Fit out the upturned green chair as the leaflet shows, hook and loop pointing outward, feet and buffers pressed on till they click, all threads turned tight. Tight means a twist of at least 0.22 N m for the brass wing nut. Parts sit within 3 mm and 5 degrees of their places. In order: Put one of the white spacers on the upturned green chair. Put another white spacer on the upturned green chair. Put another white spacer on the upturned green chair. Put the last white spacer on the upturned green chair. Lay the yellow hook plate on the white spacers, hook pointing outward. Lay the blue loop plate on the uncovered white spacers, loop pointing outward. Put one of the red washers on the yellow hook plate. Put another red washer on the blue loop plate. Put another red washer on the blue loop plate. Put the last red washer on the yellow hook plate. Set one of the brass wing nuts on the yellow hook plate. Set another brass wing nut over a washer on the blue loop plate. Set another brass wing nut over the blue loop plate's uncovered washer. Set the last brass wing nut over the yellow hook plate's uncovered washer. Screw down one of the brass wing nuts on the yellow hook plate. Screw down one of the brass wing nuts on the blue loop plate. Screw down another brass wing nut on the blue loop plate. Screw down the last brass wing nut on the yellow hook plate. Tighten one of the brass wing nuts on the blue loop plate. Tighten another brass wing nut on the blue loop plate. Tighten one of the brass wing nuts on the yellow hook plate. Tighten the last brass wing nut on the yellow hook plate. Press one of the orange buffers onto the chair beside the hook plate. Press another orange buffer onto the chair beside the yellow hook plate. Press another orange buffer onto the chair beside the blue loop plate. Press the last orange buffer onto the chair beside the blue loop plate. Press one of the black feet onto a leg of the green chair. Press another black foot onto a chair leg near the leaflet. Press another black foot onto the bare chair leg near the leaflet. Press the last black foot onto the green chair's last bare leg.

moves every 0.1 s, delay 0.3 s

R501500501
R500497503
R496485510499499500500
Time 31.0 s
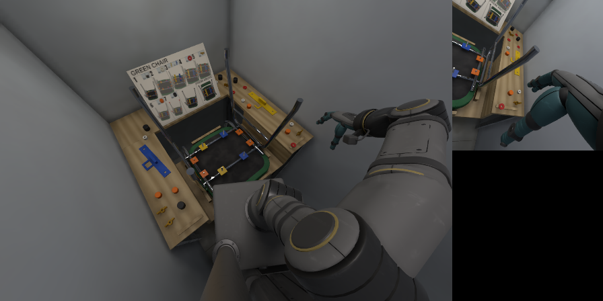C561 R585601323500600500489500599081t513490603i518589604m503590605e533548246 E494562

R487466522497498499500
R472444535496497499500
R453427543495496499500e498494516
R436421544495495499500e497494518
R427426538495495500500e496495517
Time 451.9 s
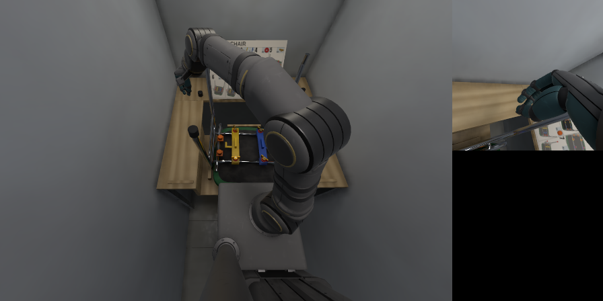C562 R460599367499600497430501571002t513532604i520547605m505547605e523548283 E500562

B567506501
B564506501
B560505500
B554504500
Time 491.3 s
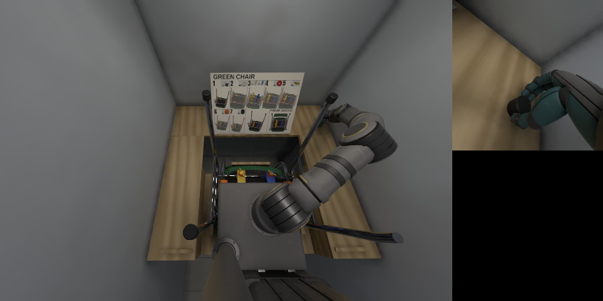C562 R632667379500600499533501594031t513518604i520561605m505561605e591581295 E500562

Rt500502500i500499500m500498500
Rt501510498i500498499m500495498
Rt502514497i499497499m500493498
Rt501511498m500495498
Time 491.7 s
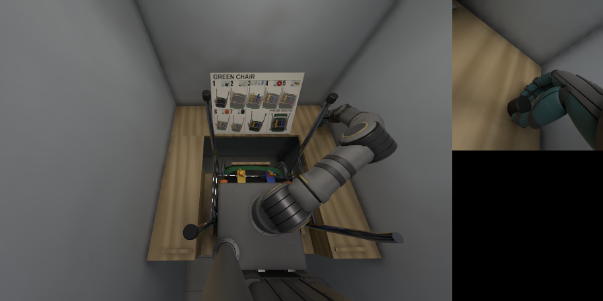C562 R632667379500600499533501594027t513518605i520557605m505558606e591581295 E500562

R500498499t501511498i499495499m500494498
R501489496500501500500
R501478490500503501500
R502467477499506502500t501511497e495472482
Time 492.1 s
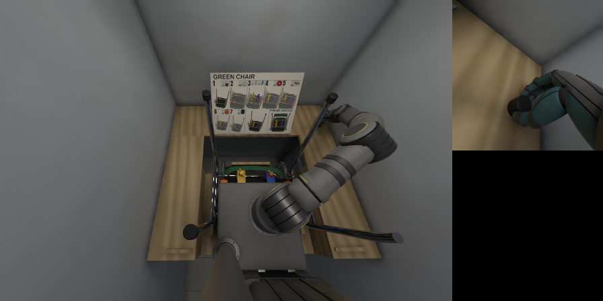C562 R632667379500600499533501594025t513520604i520558605m505557605e591581295 E500562

R502460464498509504500t501512497
R502457451498512505500
R501458443497515505500t501513497i499494499m500493498
R499460437496517505500t501514496i499493498m500492497
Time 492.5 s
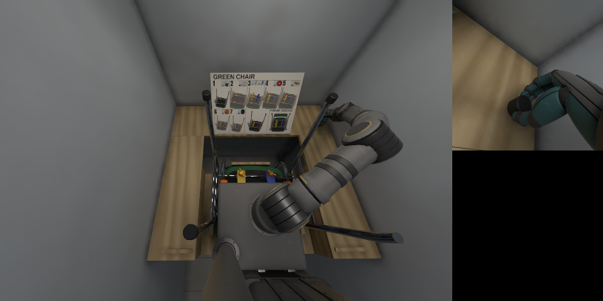C562 R632662377499600499535501593024t513520604i520557605m505557605e590577293 E500562

R497462435496518505500t501515496
R494463434496518505500
R492463434496519504500
R488464435496520503500
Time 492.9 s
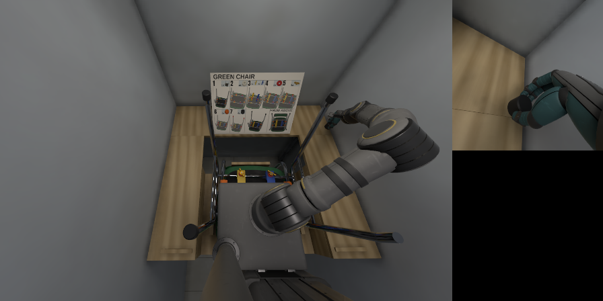C562 R632649361494600497548506587024t513521604i520557605m506557605e585563282 E500562

R484463436496521502500
R479463437496521501500
R475462439496522500500
R471462440497522499500
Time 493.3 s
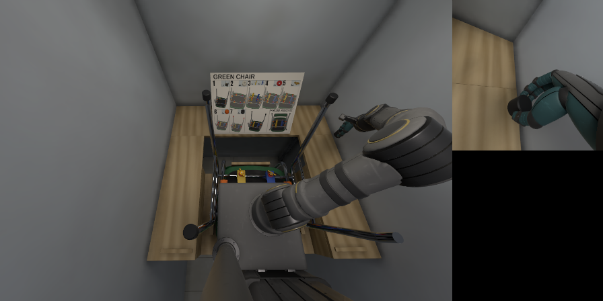C562 R630637341489599495565511575024t513521604i520557605m506557605e572550272 E500562

R468461443498522498500
R466461444498522498500
R465461444499522497500e419508486
R466461444499522497500
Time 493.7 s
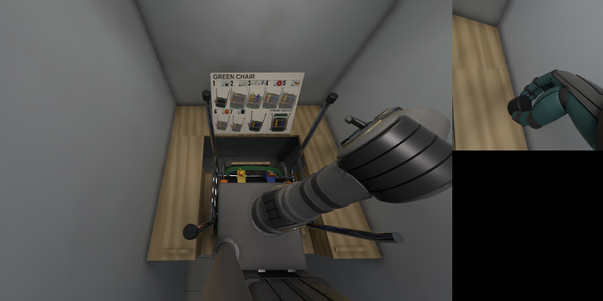C562 R623625322488599494580513558024t513521604i520557605m506557605e551542266 E500562

R467460444499521496500
R469460443499520496500
R471460442499519496500
R474460440499519497500
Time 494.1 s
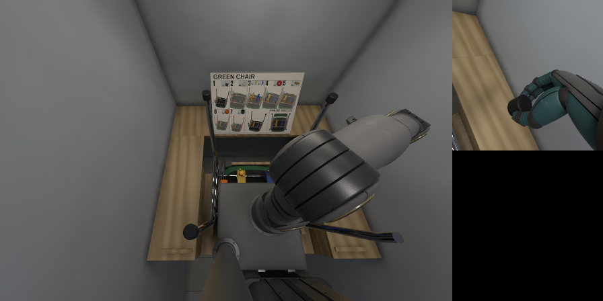C562 R612613305490599495592511537024t513521604i520557605m506557605e526543260 E500562

R478460439499518497500e459528505
R481461438499517497500
R484461436499517498500
R487463435499517498500
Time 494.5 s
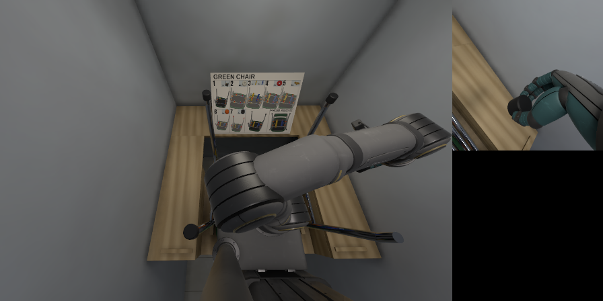C562 R602601291494600497598506517024t513521604i520557605m506557605e504552262 E500562

R490465433499517498500
R492469434499516498500
R494476438499515499500
R496488449499514499500e503497511
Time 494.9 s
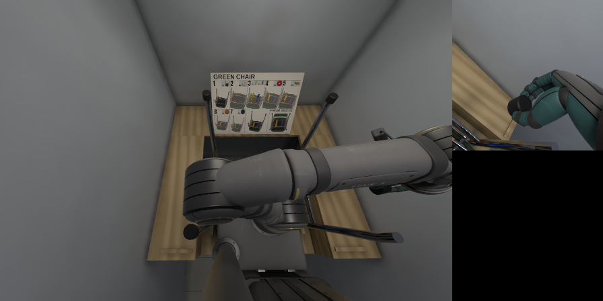C562 R596589272497600497600503498024t513521604i520557605m506557605e496559264 E500562

R498499463499512500500e503498512
R499503478
R500503488499504500500
hold
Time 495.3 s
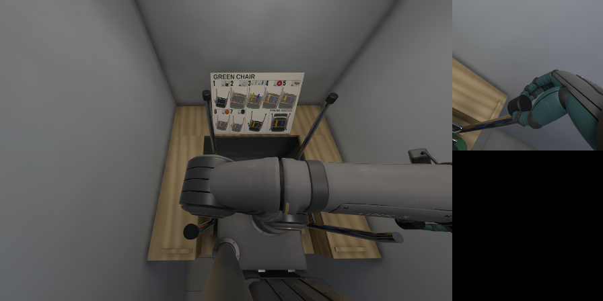C562 R594581253498600497598501482024t513521604i520557605m506557605e495559267 E500562

hold
hold
hold
R502506500499500500500
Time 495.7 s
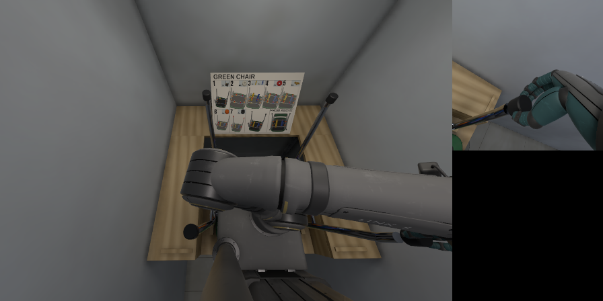C562 R593581248498600497597501475024t513521604i520557605m506557605e496559269 E500562

R503511500499500499500
R504514500
R503513500
R503510499
R502507499
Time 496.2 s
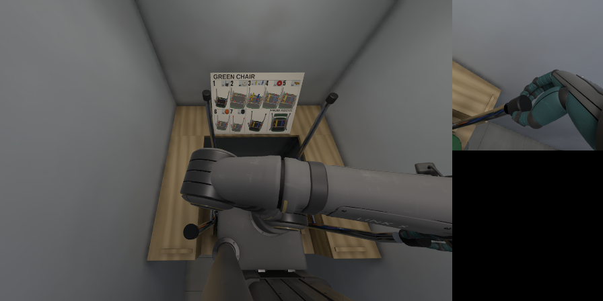C562 R594583248498600496597500475024t513521604i520557605m506557605e495559269 E500562

R501506499
R501505499
R501505499
R501506499
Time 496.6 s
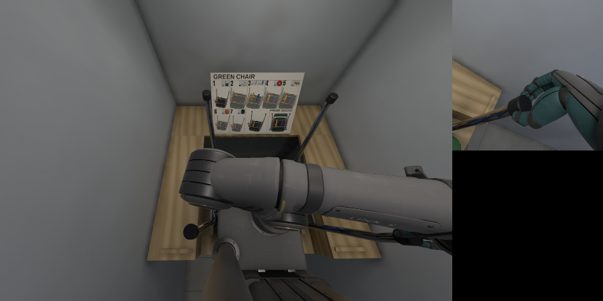C562 R594586248499600495597500475024t513521604i520557605m506557605e495560269 E500562

R501507498
R501507498
hold
hold
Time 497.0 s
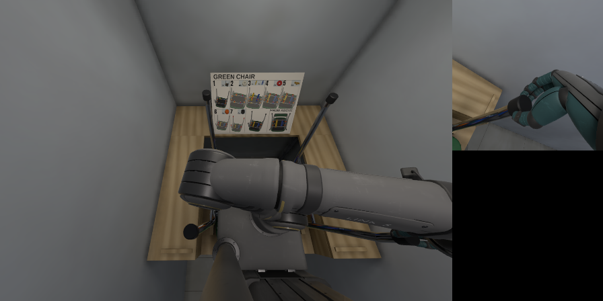C562 R594588248499600495597500475024t513521604i520557605m506557605e494560269 E500562

hold
hold
R500504499501500499500
R500507499501500498500
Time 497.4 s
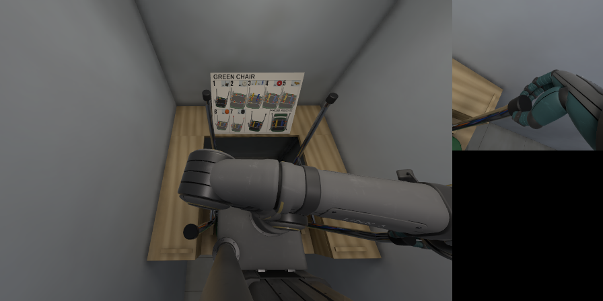C562 R594590248499600495597500475024t513521604i520557605m506556605e494560269 E500562

R500509499
R500508499501500499500t500511498i500495499m499495499
Rt500504500i500498500m500498500
Rt500499500i500501500m500501500
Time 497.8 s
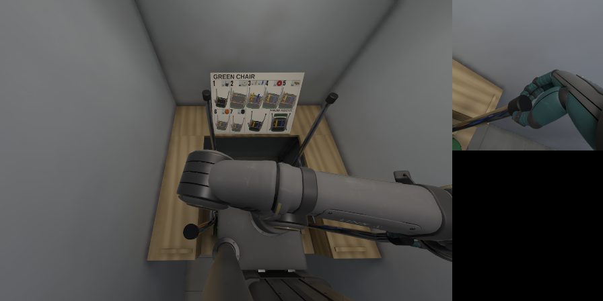C562 R594591248501600496597498475024t513521604i520557605m506557605e494561270 E500562

Rt500499500
Rt501498500i499502500m500501500
Rt501498500i500502500m500502500
R501500499t501497500i500503500m500503500
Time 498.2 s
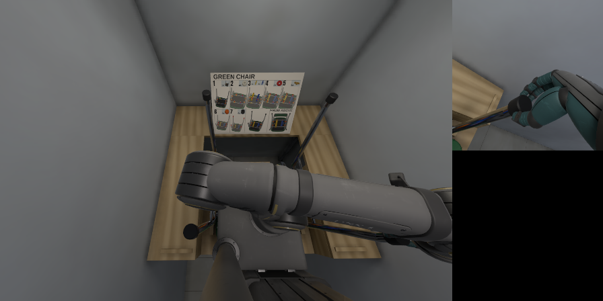C562 R594592248501600497597498475026t513519605i520559605m505558606e493562270 E500562

hold
Rt500499500i500501500m500502500
Rt499499500
R501499499m500501500
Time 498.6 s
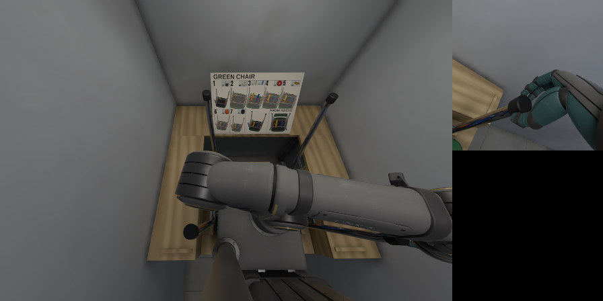C562 R594592248501600497597498475031t514517605i520561605m505561605e493562269 E500562

R501495499i500501500
R502490499
R503487499
R503487499t500503500i500497500m500497500
R502491499t500505500i500495500m500495500
Rt500505500m500495500
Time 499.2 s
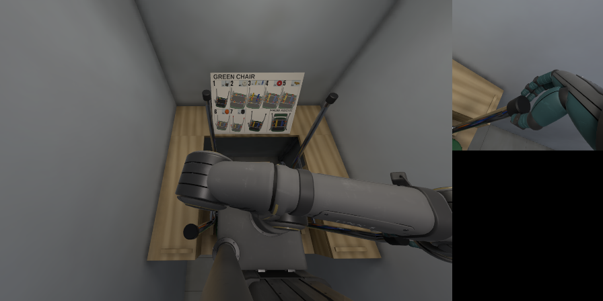C562 R594591248501600497597498475034t513516605i520562605m505562605e493561269 E500562

Rt500505500i500495500m500494500
R501499499500500501500t500504500i500495500m500494500
R501500499t500504500i500495500m500494500
Rt500504500i500495500m500494500
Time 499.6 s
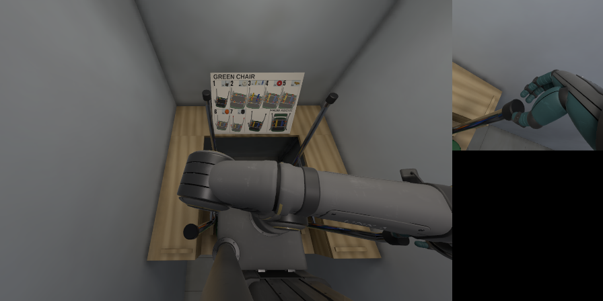C562 R595588248501600497597498475026t513520605i520559605m505558606e494560269 E500562

R501501499500500501500t500504500i500495500m500494500
Rt499505500i500495500
R501503499500500501500t499505500i500495500
R501505499i500498500
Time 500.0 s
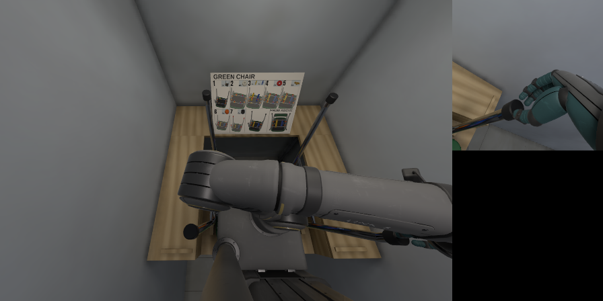C562 R595587248500600497597499475015t513524605i520553605m505552606e494560269 E500562

R501507499t500505498i499497499m500497498
R500508499t500502500i500499500m500500499
R500510499
R500512499t501504499i500499500m500499500
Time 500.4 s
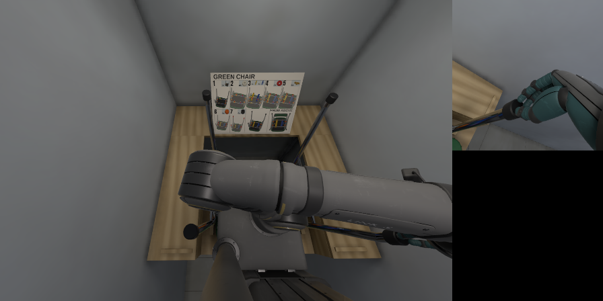C562 R595588248499600496597500475005t512529605i520548605m505547606e495560269 E500562

R499516498t501510496i499496498m500496498
R499519498t502515494i499494497m499493497
Rt502514495m499495498
Rt501510496i499494498
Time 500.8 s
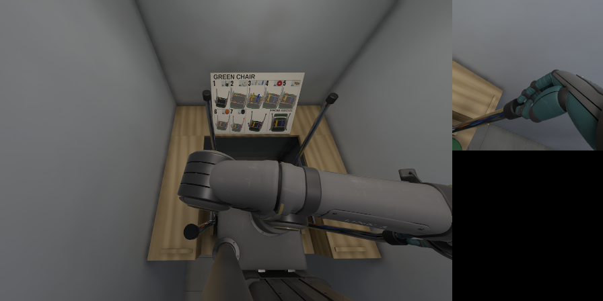C562 R595589248500600496597499475003t513531605i520546605m505547604e494560269 E500562

Rt501508497m500497499
hold
hold
R500509500
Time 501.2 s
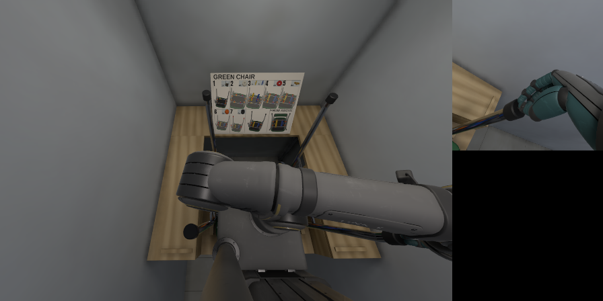C562 R595589248502600496597497475000t514538602i520545603m504542603e494561269 E500562

R503501500
R504491501
R503478501
R504461501500499501500t499493503i500503502m501505502e512488500
R505449502t499490503i500506501m501508502
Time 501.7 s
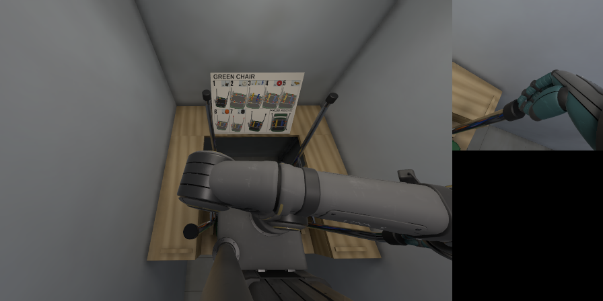C562 R595589248500600496597499475000t513538602i520544604m505542603e494560269 E500562

R506443504500497501500t499485502i501511501m500513502
R507443505500496501500t500483501i500515500m500516501
R506451505500496500500t500481500i500517500m500518500
R505462503t500481500i500518500m500518500
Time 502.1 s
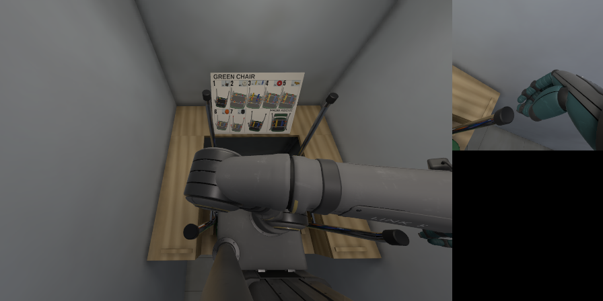C562 R596577249499600496597500475003t513532604i520548605m506547605e497557268 E500562

R503477501t500483500i500516500m500516500
hold
R502496499
hold
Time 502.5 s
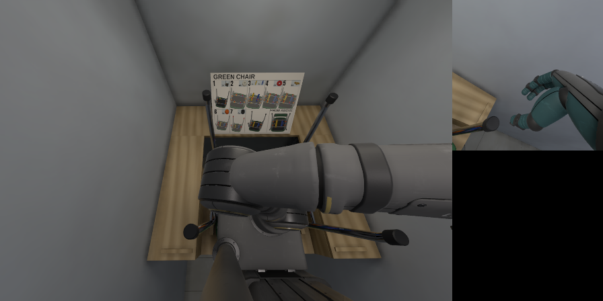C562 R598562251499600496598500479044t513511605i520568605m505568605e503553266 E500562

hold
hold
hold
hold
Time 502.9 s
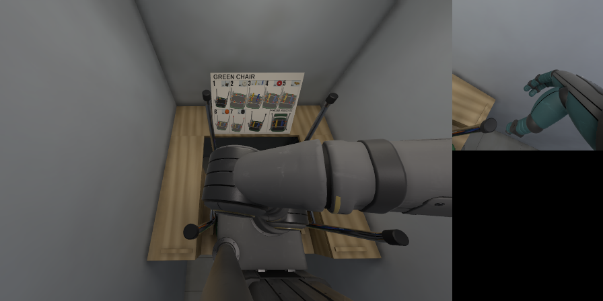C562 R598560251499600496598500479060t513503605i520576605m505576605e505552266 E500562

R501501499
hold
hold
hold
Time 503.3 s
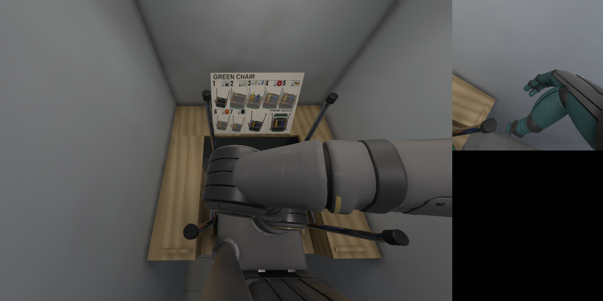C562 R598560251499600496598500479061t513503605i520576605m505576605e505552266 E500562

R501501498
hold
hold
hold
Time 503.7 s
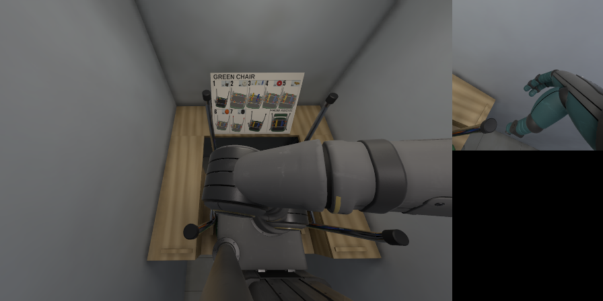C562 R598560251499600496598500479061t513503605i520576605m505576605e505552266 E500562

done
